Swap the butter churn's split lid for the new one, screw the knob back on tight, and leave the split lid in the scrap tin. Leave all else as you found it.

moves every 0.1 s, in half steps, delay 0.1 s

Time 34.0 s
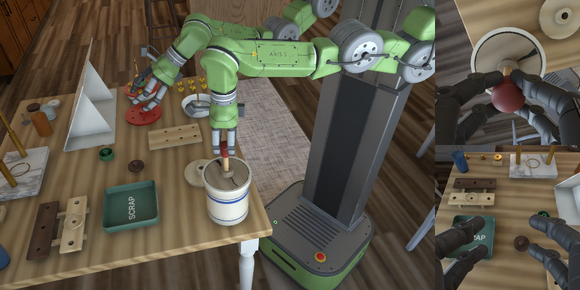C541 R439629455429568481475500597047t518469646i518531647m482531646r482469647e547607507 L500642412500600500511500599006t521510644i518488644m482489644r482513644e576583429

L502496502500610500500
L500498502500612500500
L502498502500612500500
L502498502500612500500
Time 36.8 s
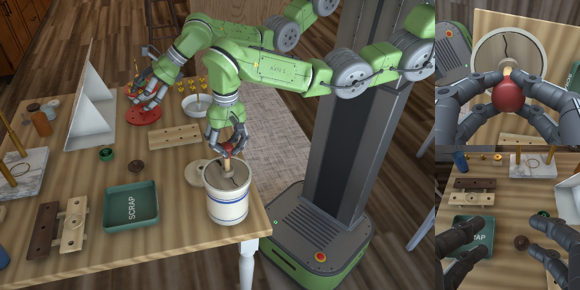C541 R439629455429567481475500597047t518469646i518531647m482531646r482469647e547607507 L501643413500600500410500457006t521510644i518488644m482489644r482513644e574600429

L502506502502386500500
L503506504502384500500
L502506502500384500500
L500506502500386500500
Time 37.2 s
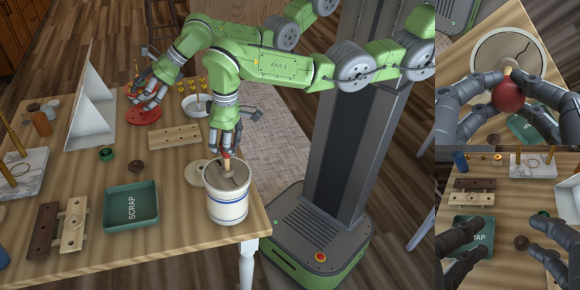C541 R439629455429567481475500597047t518469646i518531647m482531646r482469647e547607507 L501643413499600500469500405006t521510644i518488644m482489644r482513644e575596429

L500506502502386500500
L500506502502386500500
L502506500502384500500e500490500
L502506502500384500500
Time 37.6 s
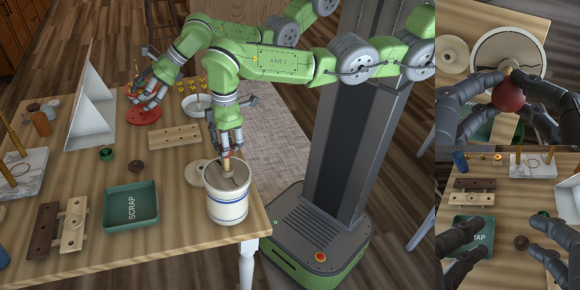C541 R439629455429567481475500597047t518469646i518531647m482531646r482469647e547607507 L500643413500600500548500412006t521510644i518488644m482489644r482513644e575591430

L502506500500386500500
L502506500502386500500e500488498
L502506500502384500500e498498498
L502506500500384500500
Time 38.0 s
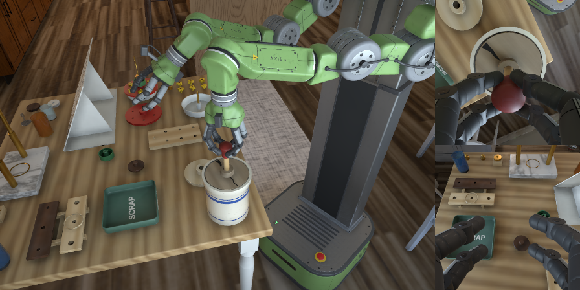C541 R439629455429567481475500597047t518469646i518531647m482531646r482469647e547607507 L500643413500600500597500475006t521510644i518488644m482489644r482513644e575588430

L502506500500386500500e500500500
Re498502498 L504506499500386500500e500510498
L504506499500386500500
Re500496500 L504506499500386500500e502500500
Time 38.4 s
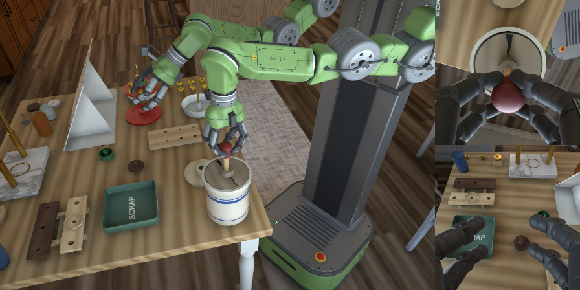C541 R439629455429568481475500597047t518469646i518531647m482531646r482469647e547607507 L500643413500600500584500554006t521510644i518488644m482489644r482513644e575588430

L504506499500386500500
L504506499500384500500
L504506499500392500500
L504506499500430502500
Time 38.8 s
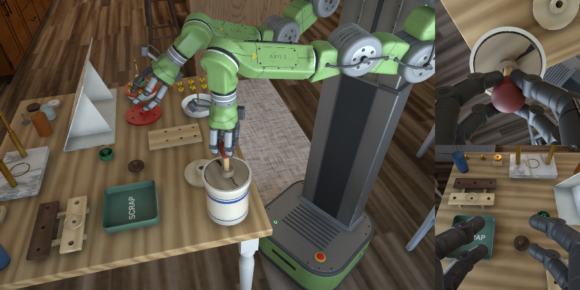C541 R439629455429567481475500597047t518469646i518531647m482531646r482469647e547607507 L500643412500600500519500598006t521510644i518488644m482489644r482513644e575586430

hold
L504506499500494500500
hold
L502506500500498500500
L502504500
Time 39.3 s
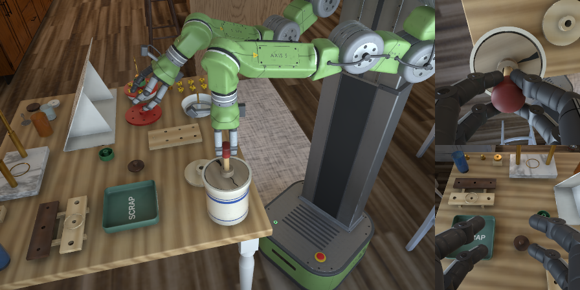C541 R439629455429567481475500597047t518469646i518531647m482531646r482469647e547607507 L500643412500600500498500600006t521510644i518488644m482489644r482513644e576584429

L502496500
Re500498500 L502488500500504500500e498506498
L500488500500536500500
L502494500500570500500
L502498502500588500500
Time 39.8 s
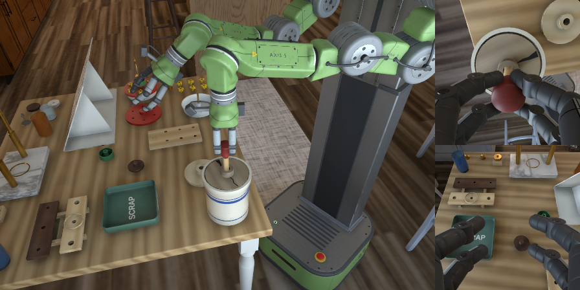C541 R439629455429568481475500597047t518469646i518531647m482531646r482469647e547607507 L500642412500600500502500600006t521510644i518488644m482489644r482513644e575585429

L502498502500592500500
L502498502500594500500
L502500502500586502500
L504510501500554500500
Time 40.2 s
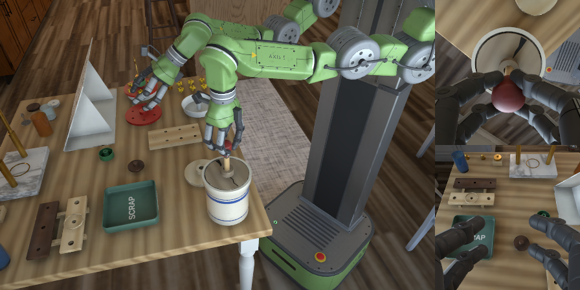C541 R439629455429568481475500597047t518469646i518531647m482531646r482469647e547606507 L500641412500600500568500574006t521510644i518488644m482489644r482513644e575588429

L504516499500514500500
L506516499500466500500
L506514499500428500500
L506514497502410498500
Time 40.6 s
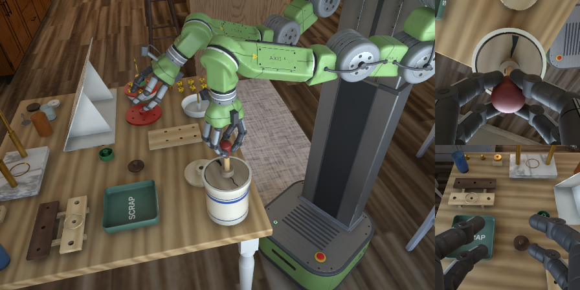C541 R439629455429567481475500597047t518469646i518531647m482531646r482469647e547606507 L500642413499600500581501559006t521509644i518488644m482489644r482513644e575589429

L504514497502406498500
L504514499500404498500
L506514501500410500500
L506514501500442500500
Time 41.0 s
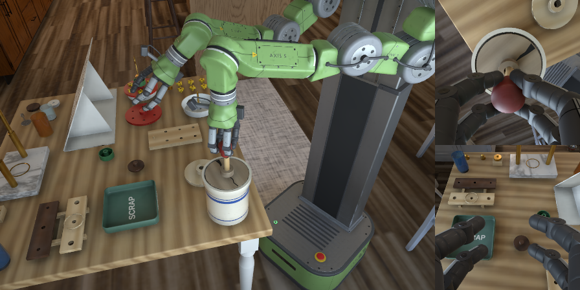C541 R439629455429568481475500597047t518469646i518531647m482531646r482469647e547606507 L500642412500600500523500597005t521509644i518488644m482489644r482513644e575585429

hold
hold
hold
L506500499e500504500
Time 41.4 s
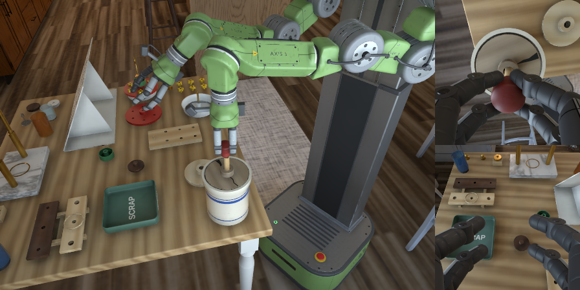C541 R439629455429567481475500597047t518469646i518531647m482531646r482469647e547606507 L500642412499600500499500600006t521509644i518488644m482489644r482513644e575583429

Re500500500 L504484499e498506498
Re500496500 L502460500500496500500e496502499
Re500494500 L502438502e491492497
L504428501e489484498
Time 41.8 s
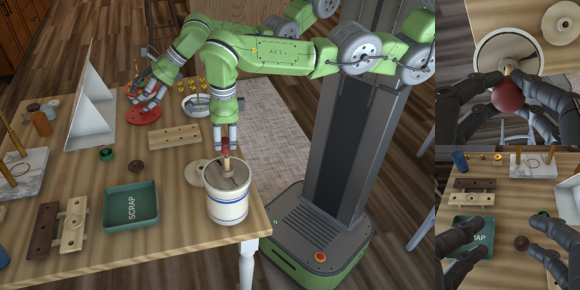C541 R439629455429568481475500597047t518469646i518531647m482531646r482469647e547606507 L500637412500600500497500600006t521509644i518488644m482489644r482513644e575584429

Re498498498 L504430501e487482496
L504456499
L502484500
L502500500
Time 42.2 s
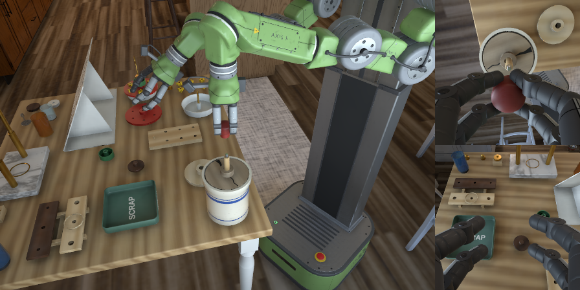C541 R439629455429568481475500597047t518469646i518531647m482531646r482469647e547606507 L500625412500600500497500600006t521509644i518488644m482489644r482513644e574581429

hold
R506500497500498500500 L506498497
R522502484500494500500 L516500485493490507500
R539508469500490498500 L529506469487476517500
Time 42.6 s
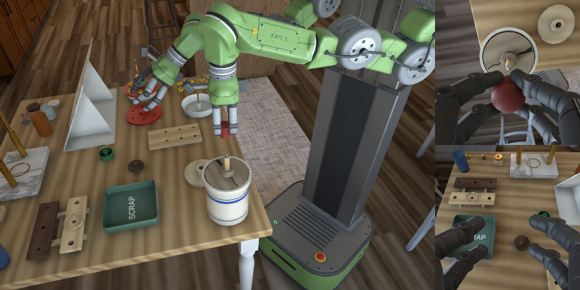C541 R440629454429568481474500596047t518469646i518531647m482531646r482469647e547606507 L500625412499600499496501600006t521509644i518488644m482489644r482513644e574581429

R559512453500486498500 L542510452480464526500
R571516441500482498500 L552510438478458534500
R576516434500480498500 L557512433476454539500
R575514430500478498500 L557514431479452542500
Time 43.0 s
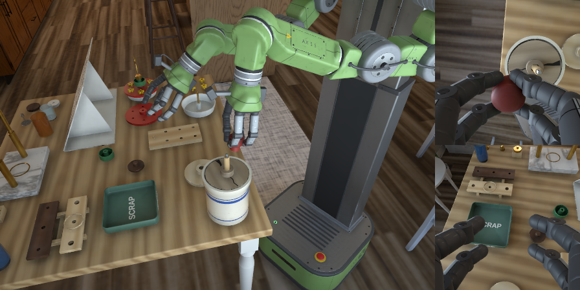C541 R452632444432569473463501593047t518469646i518531647m482531646r482469647e551607509 L508627400481597482468511594006t521509644i518488644m482489644r482513644e588591431

R575512430500478498500 L555516431481454544500
R575510430500478498500 L555516431484456546500
R576508434500478498500 L552514436486460547500
R581506439498478498500 L547514441488464547500
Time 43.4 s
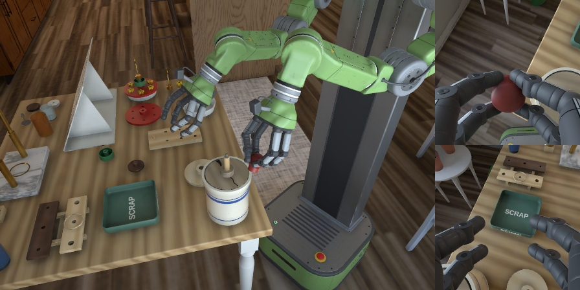C541 R468635428438569463449501586047t518469646i518531647m482531646r482469647e554608510 L519630385461584461436506577006t521509644i518488644m482489644r482513644e609604435

R589504452498478498500 L538510453490472538500
R598502469500478500500 L529506467493482528500
R601500484500480500500 L516502485497490515500
R599502497500480500500 L506500497499496506500
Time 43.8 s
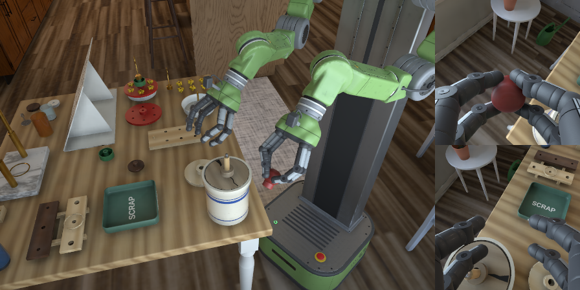C541 R488636419445569454437501577047t518469646i518531647m482531646r482469647e557609513 L526632375450570449424492565006t521509644i518488644m482489644r482513644e623611440

R588520503500480500500
R569538502500482502500
R541546501500486502500
R518542501498490500500 L500500502
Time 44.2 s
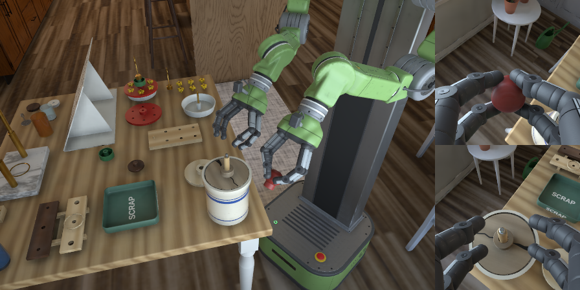C541 R504641419450569447427500568047t518469646i518531647m482531646r482469647e560609523 L526632375449569448424491564006t521509644i518488644m482489644r482513644e624612441

R507526503
R502510502500498500500
hold
hold
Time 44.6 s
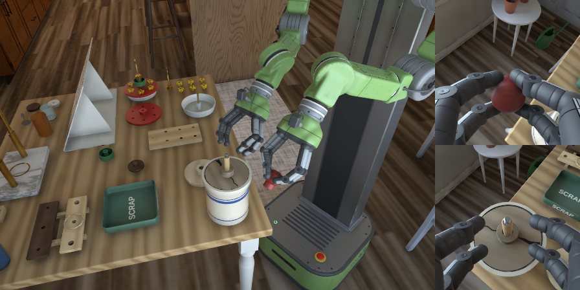C541 R506646418452569445425500566047t518469646i518531647m482531646r482469647e561611525 L526632375449569448424491564006t521509644i518488644m482489644r482513644e624612441

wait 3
R500500502 L500500502
hold
hold
L500498502
hold
R495506495
R485518484e494520479 Le500498500
R477530474
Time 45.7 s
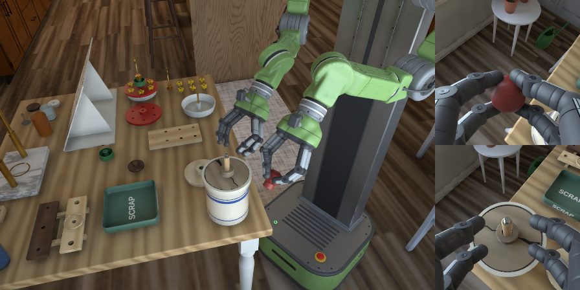C541 R506646418452569445425500566047t518469646i518531647m482531646r482469647e561611525 L526632375449569448424491564006t521509644i518488644m482489644r482513644e624612441

R474536468
R477534472
R487532482
R495528493
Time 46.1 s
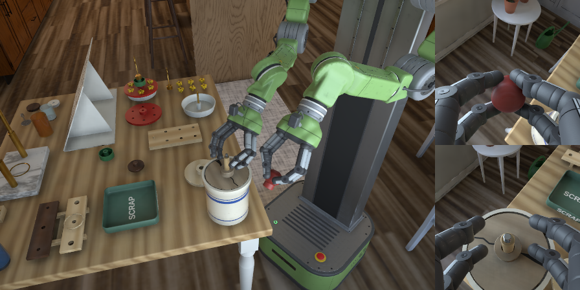C541 R500654412452569446425500566047t518469646i518531647m482531646r482469647e559616518 L526632375449569448424491564006t521509644i518488644m482489644r482513644e624611441

R500526500
R501518504
hold
hold
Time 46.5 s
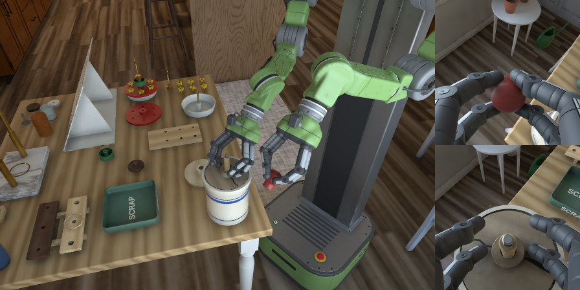C541 R499659411452569445425500566047t518469646i518531647m482531646r482469647e558617516 L526632375449569448424491564006t521509644i518488644m482489644r482513644e624611441

Rt500502500i500497500m500497500r500503500
Rt500508500i500495500m500492500r500505500
Rt500510500i500495500m500495500
Rt500504500i500495500m500495500r500505500
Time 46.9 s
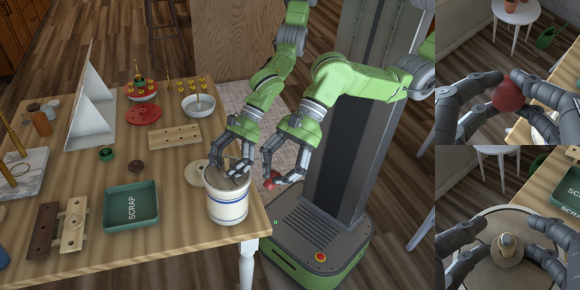C541 R499659411452569445425500566040t518473646i518528647m482527646r482471647e558617517 L526632375449569448424491564006t521509644i518488644m482489644r482513644e624611441

Rt500503500i500495500m500495500r500505500
Ri500495500r500505500
Rt500508498i500490497m500490497r500510497
Rt500516494i500478491m500477491r500523491
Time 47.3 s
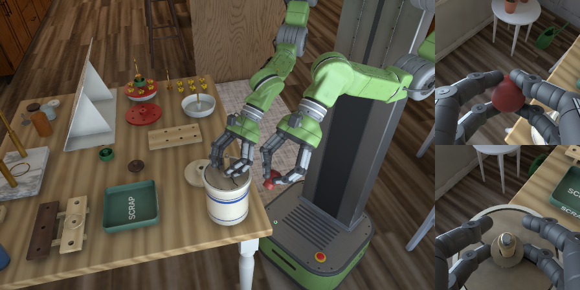C541 R499659411452569445425500566029t518478646i518523647m482524647r482475647e558617517 L526632375449569448424491564006t521509644i518488644m482489644r482513644e624611441

Rt500522491i500471486m500469485r500532485
Rt500495502i500506502m500499500r500502500
Rt500487505i500516507m500499501r500502501
hold
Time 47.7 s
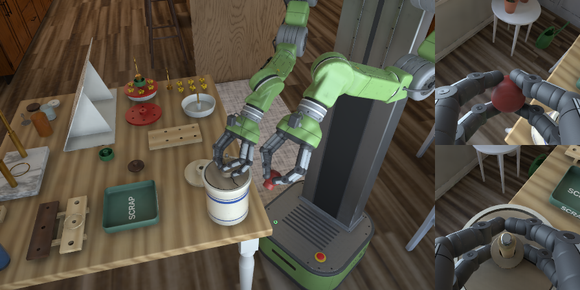C541 R499659411452569445425500566005t518488643i518508642m482523646r482476646e558617517 L526632375449569448424491564006t521509644i518488644m482489644r482513644e624611441

hold
Rm500496500r500505500
Rr500505499
Rm500495499
Rr500506499
Rm500494499
Rr500506498
Rm500494498r500507498
R500498500m500493498
R500486500
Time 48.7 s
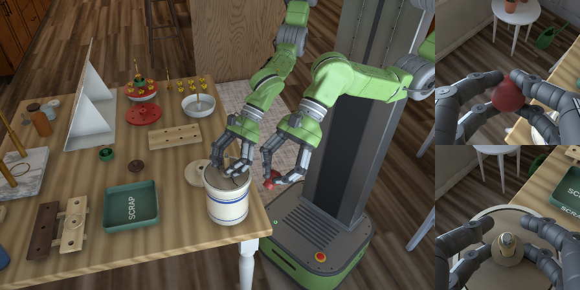C541 R499659411452569445425500566027t518479646i518521647m482524647r482476647e558617517 L526632375449569448424491564006t521509644i518488644m482489644r482513644e624611441

R502468500m500492498r500508497
R502446502
R502432502
R500420502m500491497r500509497
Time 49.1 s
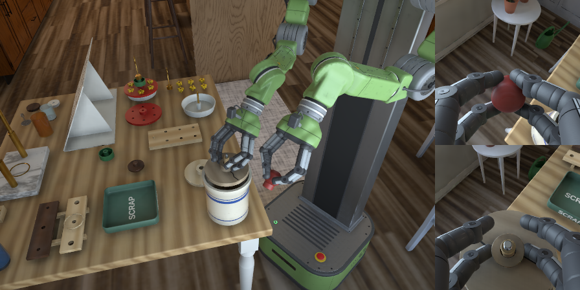C541 R499651411452569445425500566027t518479646i518521647m482524647r482477647e558616516 L526632375449569448424491564006t521509644i518488644m482489644r482513644e624611441

R498412500
R492408503500508500500
R479410506500516500500m500490497
R449434511500520500500r500510497
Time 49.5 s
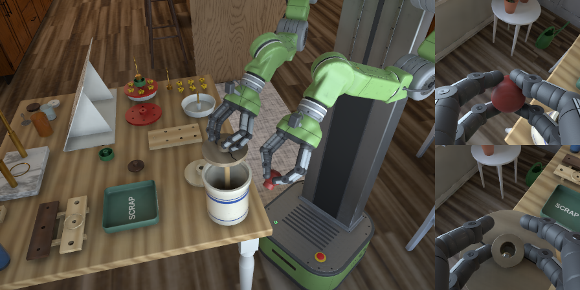C541 R498633411450568447427500568027t518479646i518521647m482524647r482477647e557611514 L526632375449569448424491564006t521509644i518488644m482489644r482513644e624611441

R418466516500520500500
R400490522500520500500m500489497
R397498524500520500500r500511497
R397498524500518500500
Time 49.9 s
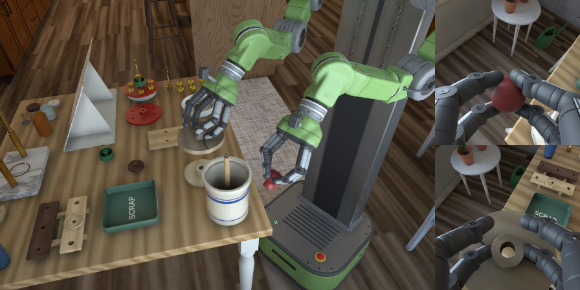C541 R480627415443569455438500578027t518479646i518521647m482523647r482477647e553609507 L526632375449569448424491564006t521509644i518488644m482489644r482513644e624611441

R397498524500518502500m500488496
R399500524500518502500r500512497
R399506524500518502500
R405522523500516502500m500487496
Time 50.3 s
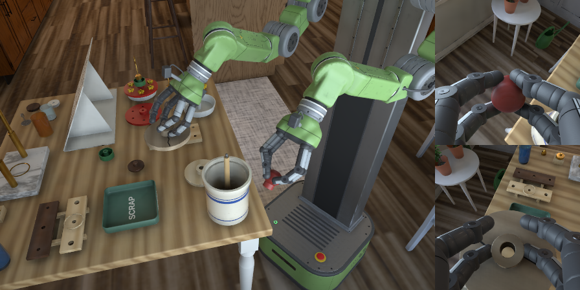C541 R458627420438569462448500586027t518479646i518521647m482523647r482477647e546608500 L526632375449569448424491564006t521509644i518488644m482489644r482513644e624611441

R412544521500514502500r500513497
R430564516500512500500
R449576513498508500500r500514496
R467570510498506502500m500486496r500514496
